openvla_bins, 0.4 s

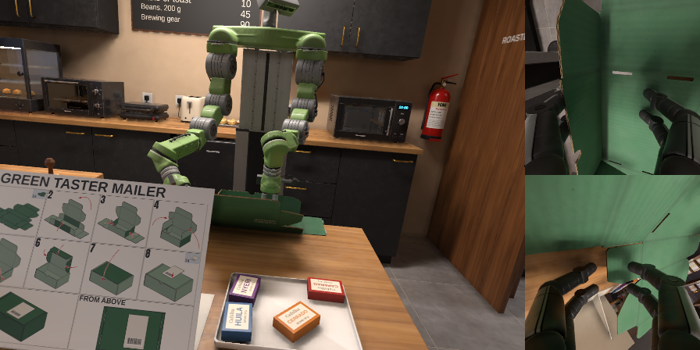R -232 131 1004, 46 80 -38, 89 -41 20, 44, tips 19 -30 147, 18 30 146, -18 30 147, -18 -30 147. L 21 121 1143, -7 86 51, -7 50 -86, 85, tips 18 51 146, 18 -50 147, -18 -50 147, -18 50 146. Base. Camera 1243, 8 -96 -28

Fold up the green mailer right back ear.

139 128 128 128 128 128 89 128 128 128 128 128 128 128 128 128 128 128 128 128 128 128 128 128 128 172 129 127 129 128 128 128 128 128 128 128 128 128 128 128 128
